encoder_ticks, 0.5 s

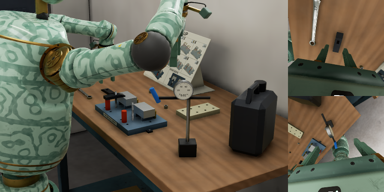R joints 149 67 -100 112 -120 148 -152, 396 -333 333, -1 1 -100, -61 -79 0, 110. L joints 96 64 -90 114 117 -105 -4, 471 312 63, -1 2 -100, 100 4 -1, 46. Torso joints 223. Base. Camera -329 -1454 716, 45 82 -35, 87 -49 -1
3739,2811,915,3327,687,3727,314,110,3142,2772,1029,3342,3384,848,2001,46,223,0,0,2048

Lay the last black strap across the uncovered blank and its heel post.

3740,2810,914,3327,687,3727,314,110,3125,2783,1036,3333,3367,874,1969,46,223,0,0,2048
